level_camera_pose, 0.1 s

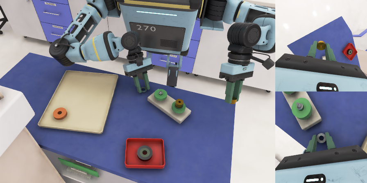R 19 681 634, 24 85 -47, -89 -1 -46, 29. L 312 557 470, -3 88 -47, -84 -28 -46, 27. Base. Camera 697, -1 74 67, 100 1 0
R505670408524585453411499454029 L578639367497588453416472454027 B500500500

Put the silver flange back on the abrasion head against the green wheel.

R505670408524585453411499454023 L578639367497588453416472454021
